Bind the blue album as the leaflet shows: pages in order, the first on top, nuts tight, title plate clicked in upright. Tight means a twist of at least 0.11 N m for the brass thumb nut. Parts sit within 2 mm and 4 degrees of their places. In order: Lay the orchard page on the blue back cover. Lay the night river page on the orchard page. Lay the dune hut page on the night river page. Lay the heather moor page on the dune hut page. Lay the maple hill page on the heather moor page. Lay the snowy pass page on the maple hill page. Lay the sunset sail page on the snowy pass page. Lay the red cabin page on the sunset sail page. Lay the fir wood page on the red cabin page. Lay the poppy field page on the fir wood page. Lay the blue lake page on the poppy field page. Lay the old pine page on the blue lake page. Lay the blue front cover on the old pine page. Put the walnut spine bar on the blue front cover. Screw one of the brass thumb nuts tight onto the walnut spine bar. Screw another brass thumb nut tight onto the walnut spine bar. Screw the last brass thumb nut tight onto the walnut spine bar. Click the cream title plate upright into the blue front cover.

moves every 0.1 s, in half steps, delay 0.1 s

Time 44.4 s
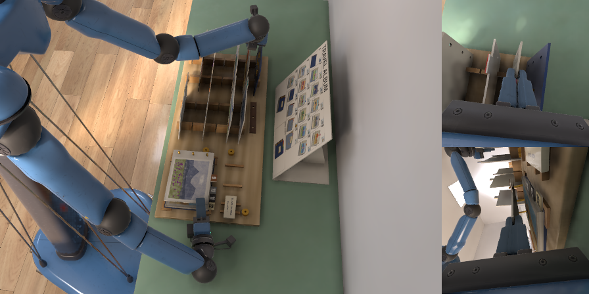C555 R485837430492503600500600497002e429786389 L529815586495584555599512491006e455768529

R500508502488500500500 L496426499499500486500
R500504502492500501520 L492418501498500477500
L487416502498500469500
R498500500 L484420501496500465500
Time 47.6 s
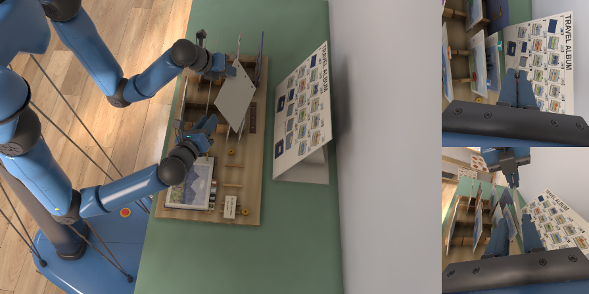C555 R494777467542516590581448472025e395796402 L510777511560571536580447471006e420792503

R500500500
hold
hold
R504500509
R509502518
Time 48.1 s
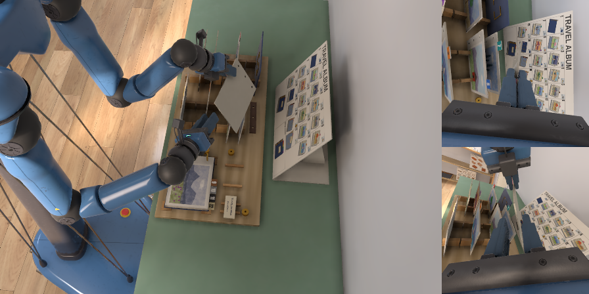C555 R494777467542514590580447471025e395796402 L510777511560571536580447471006e420792503

R517506532
R521508542
R521506542
R519506538
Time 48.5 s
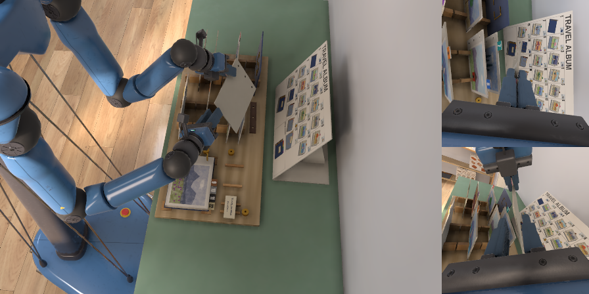C555 R497778474542514590580447471025e399795403 L510777511560571536580447471006e420792503

R513504527
R506500513500500500475
R501498504
hold
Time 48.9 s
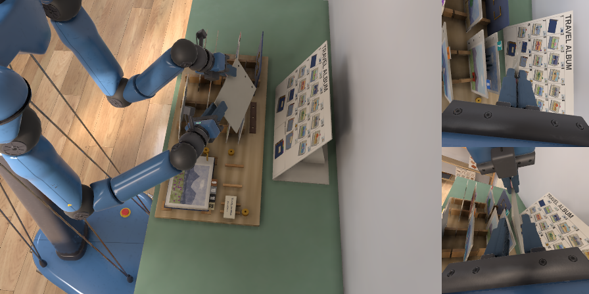C555 R501779480542515590580447471025e403795405 L510777511560571536580447471006e420792503

R500500500
hold
hold
L498498500500500500518
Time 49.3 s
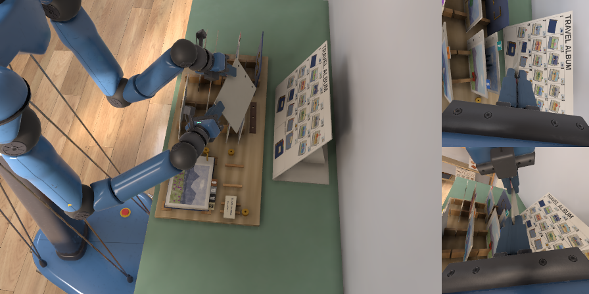C555 R501779480542514590580447471002e403795405 L510777511560571536580447471006e420792503

hold
hold
hold
hold
R498498500 L499494508
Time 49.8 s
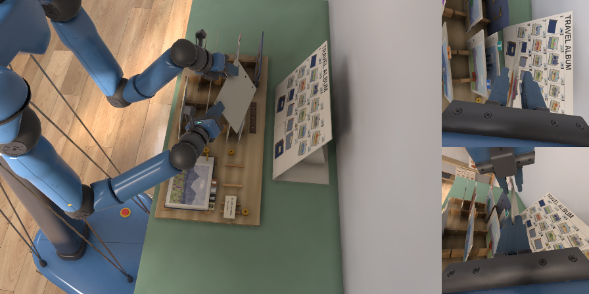C555 R501779480542515590580447471002e403795405 L510777511560571536580447471024e420792503

R497498495 L497486518
R490500476 L495476526
R482500454 L494472533
R475498428500500502500 L492480543
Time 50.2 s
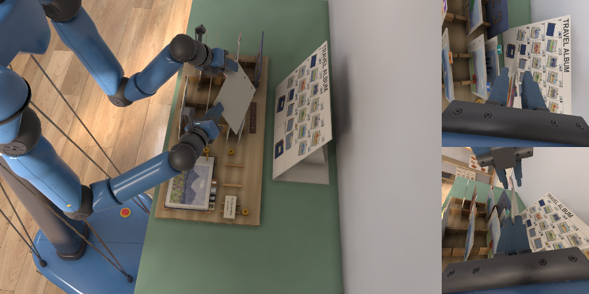C555 R500779478542515590580447471002e402795404 L510774515560571536580447471024e421791503

R468496409501500504500 L490494553
R464496396505500515500 L489516569
R465496390507498530500 L490536586
R473500393510496545500 L489550604501498504500
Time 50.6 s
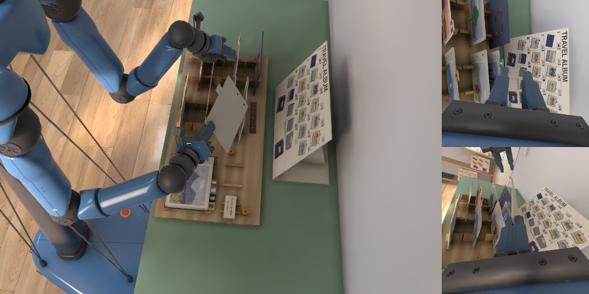C555 R493779458541516590583452471002e394796401 L508773527560571536580447471024e420792508

R481504405514496557500 L488558618502496509500
R495514426516494568500 L485564627504492521500
R509526449516494576500 L482566633508486536500
R518544467519494583500 L478566632512482547500
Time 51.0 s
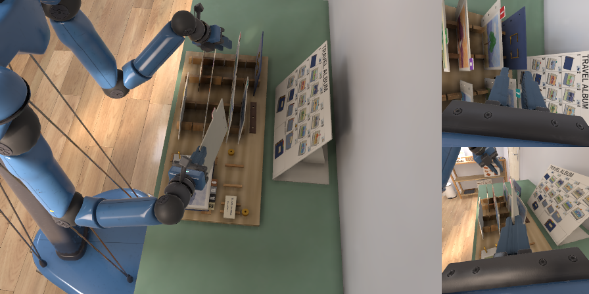C555 R489780437530522593595493471002e398795399 L505786552553576539585455473024e415793514

R520560479521494587500 L475560624515480554500
R515576484518494589500 L476550609515478554500
R508588487519494587500 L479540590511480549500
R498596489519494583500 L485526560510486536500
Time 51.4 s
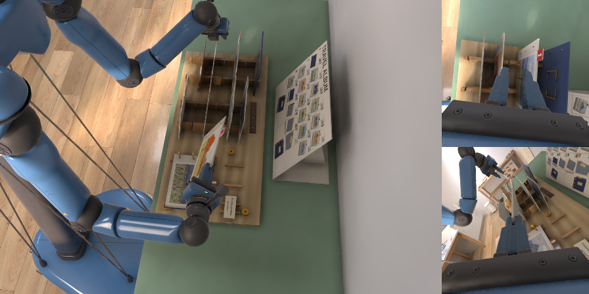C555 R493793432509521597579557480002e411793395 L500799580515585551598492484024e426788523

R487602494516496578500 L490512533506492521500
R478598496513496572500 L496504513504496509500
R474590499513496563500
R473580501511496551500 L500498500500500500500
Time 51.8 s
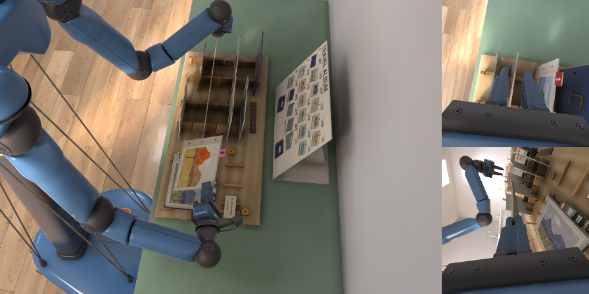C555 R490815430496509600532595493002e418791393 L497804589495584555599511492024e433785526

R477568502507498538500 L500498500
R484546501504498523500
R492528501500498510500
R498514502
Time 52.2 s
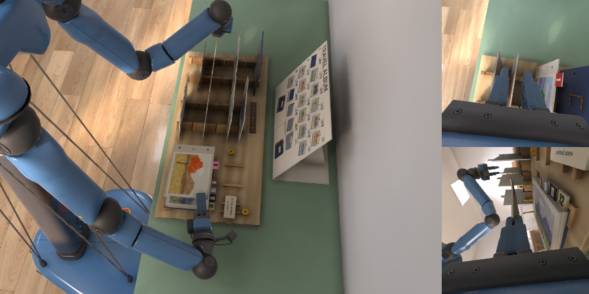C555 R486830430492500600501600500002e424788391 L497803589495584555599511491024e433785526

R498506502500500500500
hold
hold
hold
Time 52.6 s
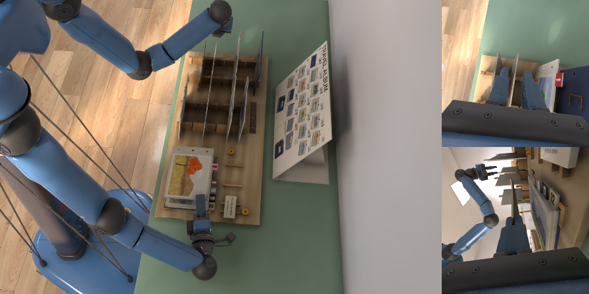C555 R485832430492500600500600500002e426788391 L497803589495584555599511491024e433785526

R500500498
hold
R499500496
R499502496
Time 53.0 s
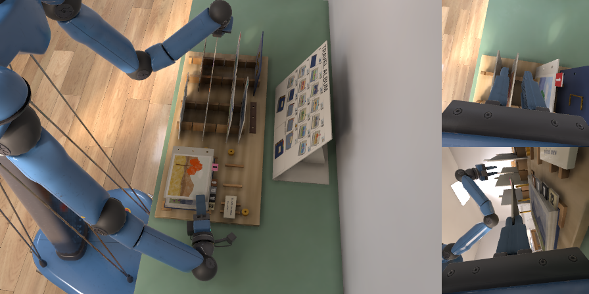C555 R485832430492500600501600500002e426788390 L497803589495584555599511492024e433785526

R500506498
R500510500
R500510500
R500510500
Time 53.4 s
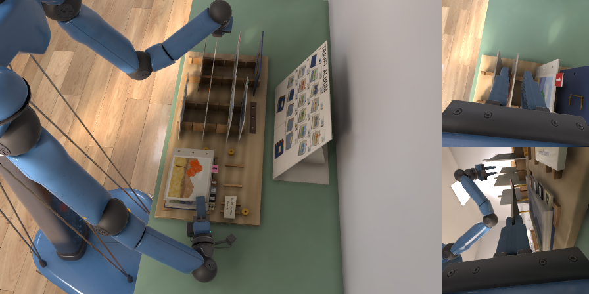C555 R485834430492500600501600500002e428787390 L497803589495584555599511491024e433785526

R500510500
R500508500
R500506500
hold
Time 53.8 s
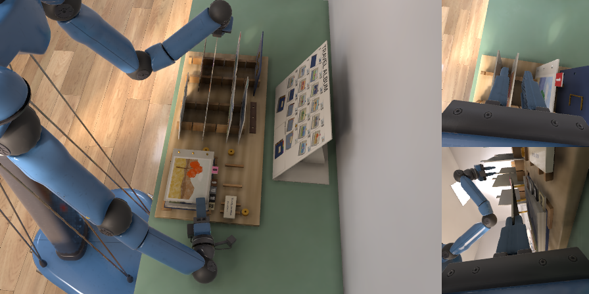C555 R485836430492500600500600500002e431785389 L497803589495584555599511491024e433785526

hold
hold
R500498500
R498494500
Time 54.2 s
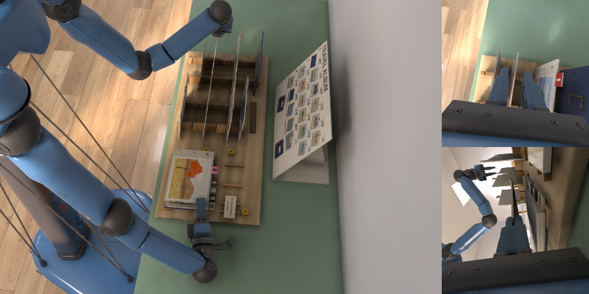C555 R485836430492499600500600501002e431785389 L497803589495584555599511491024e433785526

R498494502
R498496502
R500500500
R500502500
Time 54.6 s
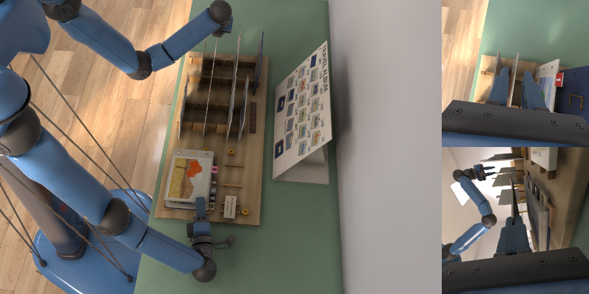C555 R485835430492500600501600500002e429786389 L497803589495584555599511492024e433785526

R500504500
R498506500
hold
hold
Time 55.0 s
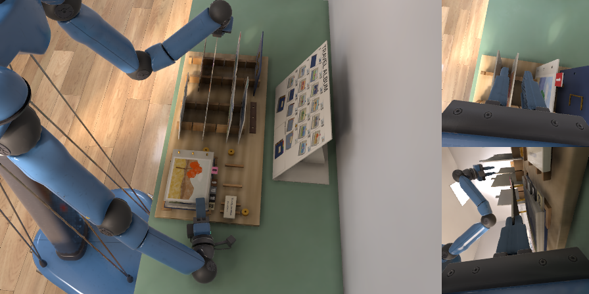C555 R485836430492500600501600500002e431785389 L497803589495584555599511491024e433785526

hold
R500500500498500502500
R500504500494500501500
R500506502490500500500
R500506502487500502500
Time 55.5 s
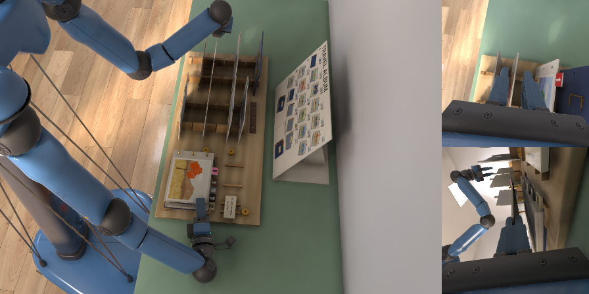C555 R485837430492503600500600497002e430786389 L497803589495584555599511492024e433785526

R500504502489500502500
R500504502494500501515
R500502500
hold
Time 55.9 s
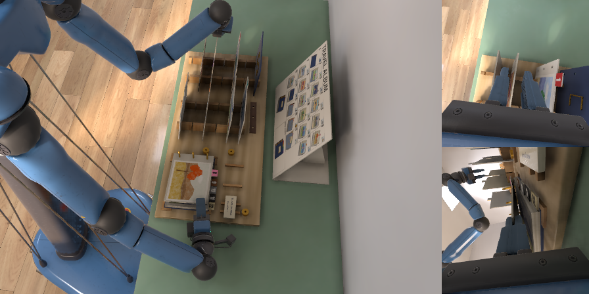C555 R485838430492510599499599490002e426788390 L497803589495584555599511492024e433785526

hold
hold
hold
hold
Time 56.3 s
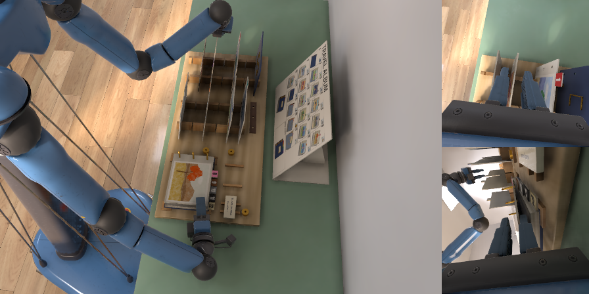C555 R485838430492511599499599489017e426788390 L497803589495584555599511491024e433785526

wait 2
R499500496
R498500489
R498498477
R496498465
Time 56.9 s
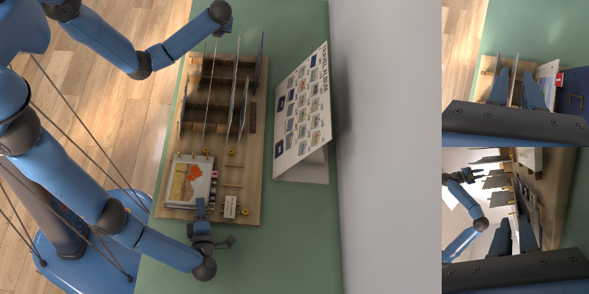C555 R485838429491511599499599489017e426788390 L497803589495584555599511491024e433785526

R497494461
R500488469498500498507
R508474499499500486500
R520458534499498471500
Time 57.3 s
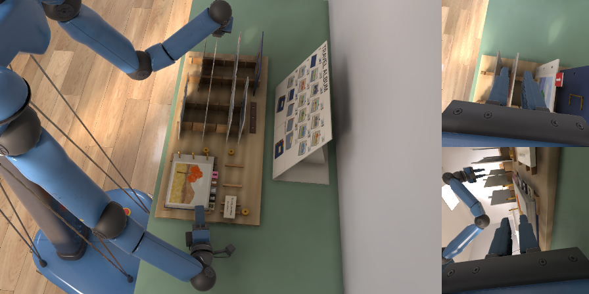C555 R485837421492511599500599489017e427787387 L497803589495583555599511491024e433785526

R536446568498496455500
R550440591499496439500
R561444609499496427500
R569452621499496418500
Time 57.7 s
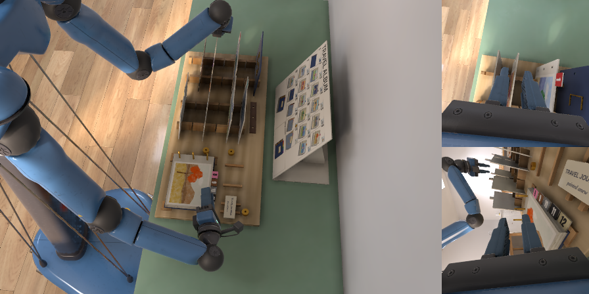C555 R492826435494515599533594488024e423789393 L497803589495583555599511492024e433785526

R573468623497496414500
R573480623497496414500
R568488616498496420500
R560492603499498429500
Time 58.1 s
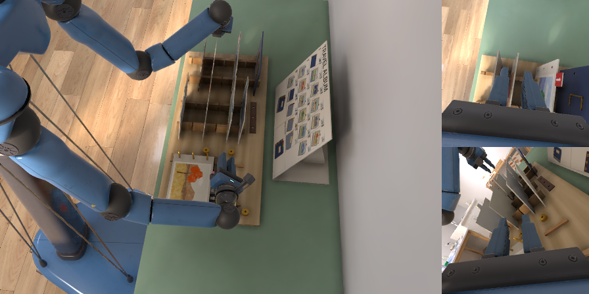C555 R506819459499518598578561489024e430786402 L497803589495583555599511492024e433785526

R546496580498498445500
R533498555499498461500
R519498528500500478500
R507500507499502492500
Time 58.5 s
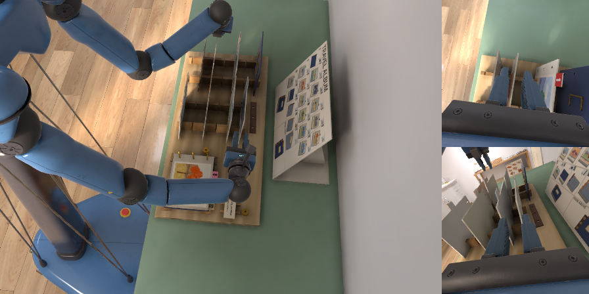C555 R518817481505517598599515492024e441780410 L497804589495584555599511491024e433785526

R500500500
hold
hold
hold
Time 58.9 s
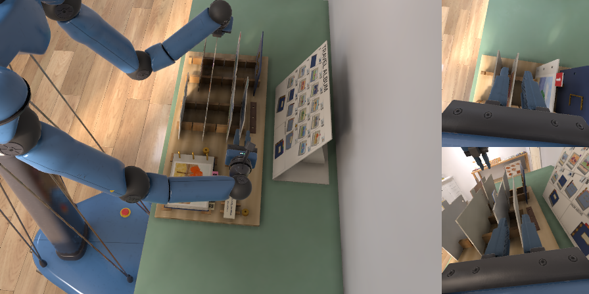C555 R519817482507517598599511491024e441780410 L497803589495583555599511492024e433785526

R500502510
R502504523
R503506537
R504508545
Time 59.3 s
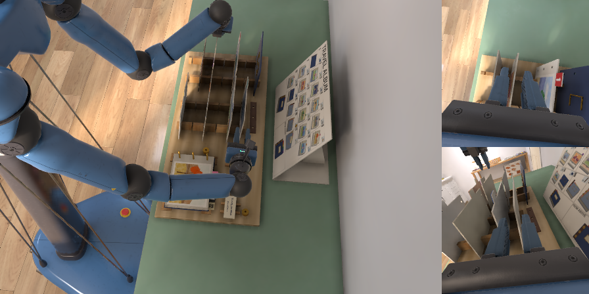C555 R519818485507517598599511492024e442779412 L497803589495583555599511492024e433785526

R504508545
R505506540
R501504527
R502502511500500500476
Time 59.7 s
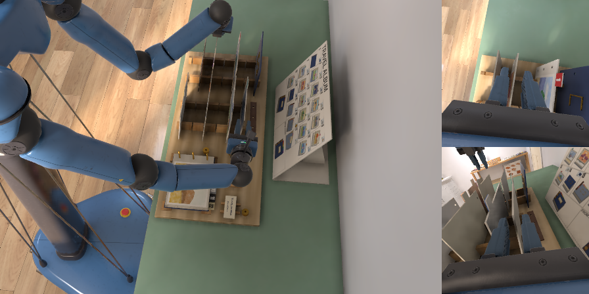C555 R520819495506517598599511492024e447774417 L497803589495584555599511492024e433785526

R500500502
hold
hold
hold
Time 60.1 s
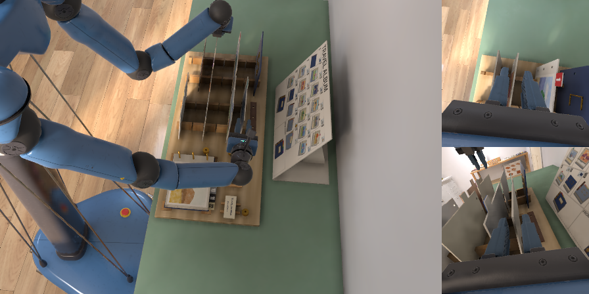C555 R520819495506517598599511492017e448773418 L497803589495583555599511491024e433785526

hold
R500498500
R502486500
R504468499
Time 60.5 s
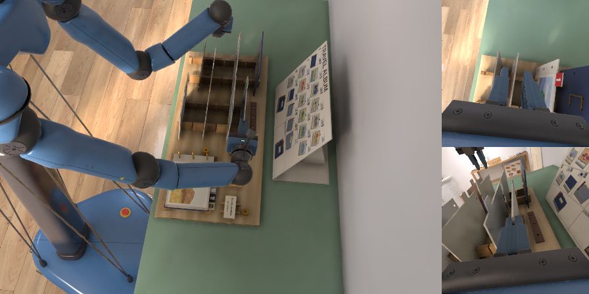C555 R520819496506517598599511492002e448773418 L497803589495584555599511492024e433785526

R505450495
R506438487
R504436466
R501444441
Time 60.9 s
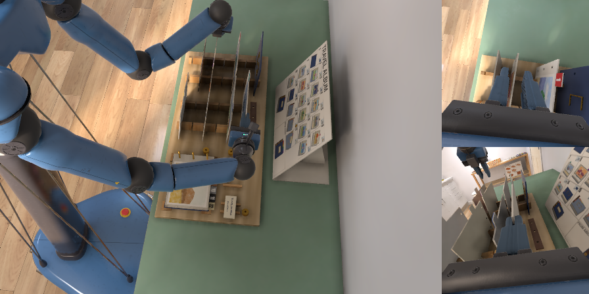C555 R521808493506518598599511492002e444777416 L497803589495584555599511492024e433785526

R495464416
R493482397
R489494384
R488498376
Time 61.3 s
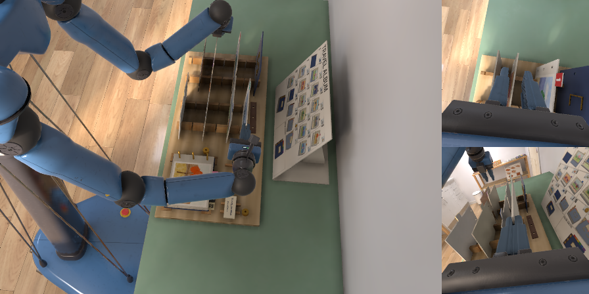C555 R520801473507518598599511491002e438782408 L497803589495584555599511491024e433785527

R486500375502500502500
R486500379501500506500
R481504391503500519500
R479508407504498535500
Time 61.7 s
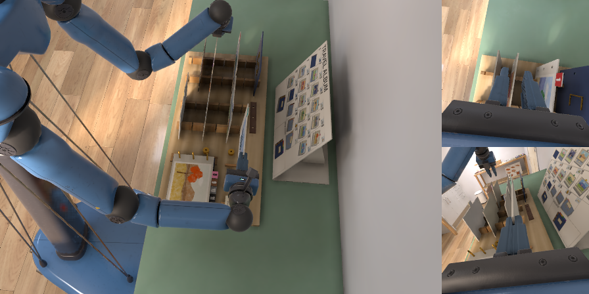C555 R518801446507518598598515491002e434784397 L497803589495584555599511491024e433785526

R472516430505498550500
R468524453507500560500
R462536475507500570500
R455546490508500577500
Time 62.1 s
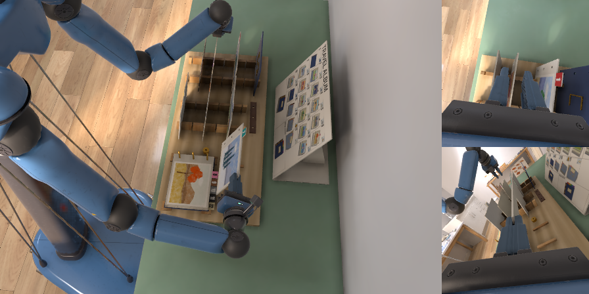C555 R511806432500515599584554492002e434784391 L497803589495584555599511491024e433785526

R446556496508502577500
R438562497506500576500
R434562496507500572500
R431560498506500564500
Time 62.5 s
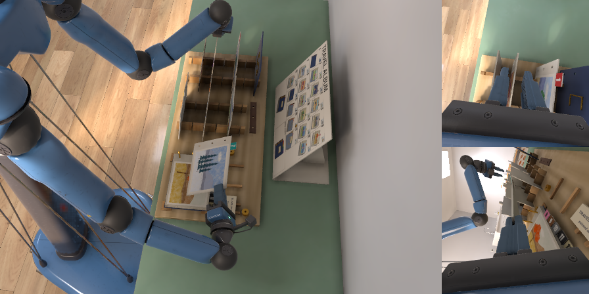C555 R499818431493507600539592496002e431786391 L497803589495584555599511491024e433785526

R439554499505500552500
R449546501503500541500
R469532500502500525500
R486520499502500511500
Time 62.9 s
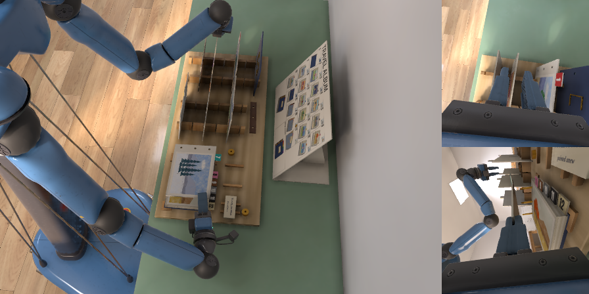C555 R486830430492501600503600499002e425788391 L497803589495584555599511491024e433785526

R496510499
hold
R500500500
hold
hold
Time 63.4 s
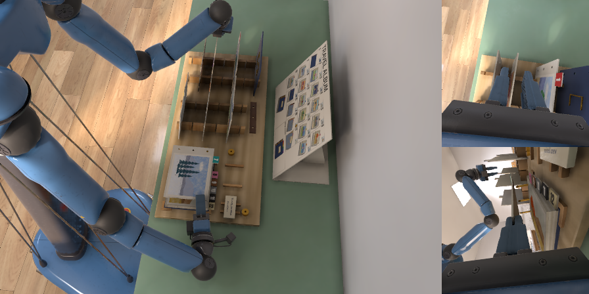C555 R485832430492500600500600500002e426788391 L497803589495584555599511491024e433785526

L498510500
R498500498 L498522500
R499502496 L496534499
R499504496 L496544497
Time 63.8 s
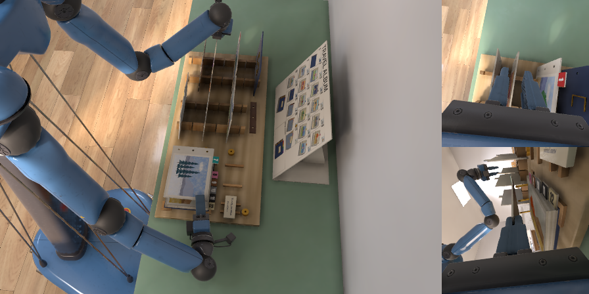C555 R485832430492500600500600500002e426788390 L497807589495583555599511492024e432785526

R498506498 L496546497
R498508500 L496538499
R500510500 L496524499
R500512500 L498512500500500500476
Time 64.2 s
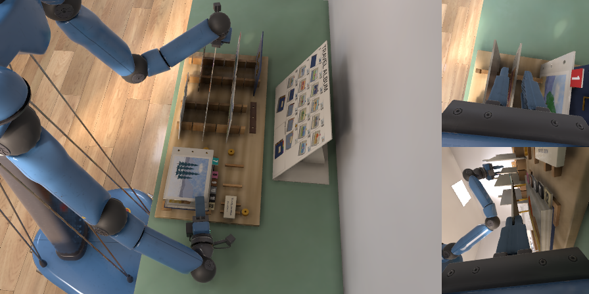C555 R485834430492499600500600501002e427787390 L496816589495584555599511492024e429787525

R500512500
R500510500498500500500
R500506500
R500504500
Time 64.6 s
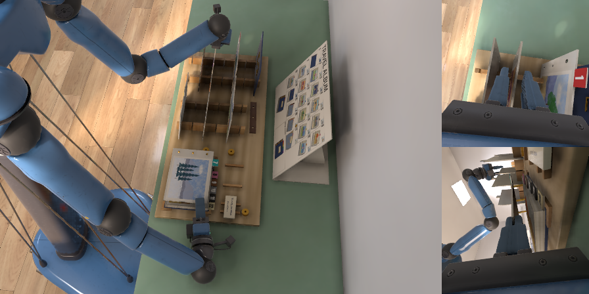C555 R485836430492499600500600501002e430786389 L496817589495583555599511492021e428787525

hold
hold
hold
hold
R500498500
